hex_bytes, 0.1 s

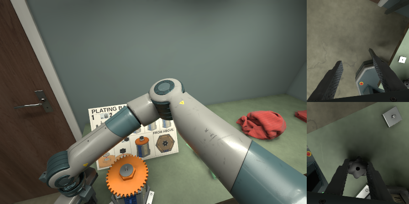R -235 593 195, 0 100 0, 29 0 96, 38. L -561 357 216, 0 100 0, 72 0 69, 70. Base. Camera 625, 0 54 84, 100 0 0

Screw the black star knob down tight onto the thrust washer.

7E480D6DC800800800C7E800800800800800800747800800800
